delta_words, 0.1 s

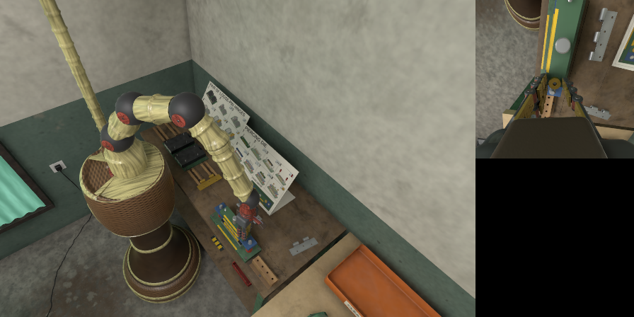R 65 1203 597, 0 100 0, 65 0 76, 35. Base. Camera 2173, 2 76 65, 100 -3 0

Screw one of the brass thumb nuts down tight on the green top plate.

R close 35 B500500500
